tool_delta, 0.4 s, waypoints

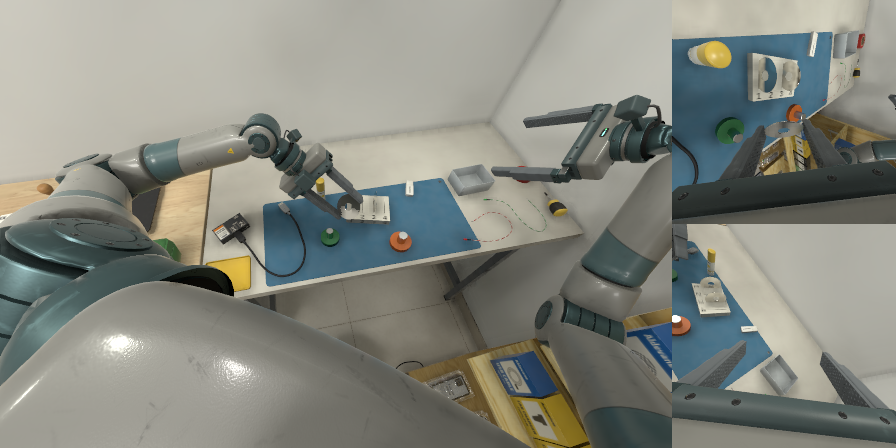R 407 377 451, -41 62 67, 57 -40 72, 128. L 28 505 380, 69 71 -15, 72 -66 18, 64. Camera 622, 0 84 54, 100 0 0

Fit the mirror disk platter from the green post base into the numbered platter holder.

R500500500500500500500 L530551527500505586491
